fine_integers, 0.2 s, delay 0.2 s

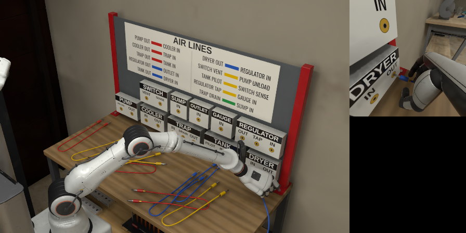R 787 -482 44, 52 9 -85, 16 -99 -1, 22, tips 24 36 155, 24 97 156, 9 62 105, -14 57 94, -30 55 84. Base. Camera -510 -989 1251, 66 53 -53, 62 -78 0
78690,-48198,4351,-29661,-2408,-8381,2238,2372,3587,15483,2374,9736,15616,875,6173,10525,-1375,5697,9395,-3048,5531,8442,0,0,0

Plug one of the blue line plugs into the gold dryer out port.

79859,-48626,5283,-30110,-1012,-8398,2260,2357,3494,15432,2376,9773,15616,873,6188,10524,-1382,5703,9402,-3021,5522,8439,-9,5,-4
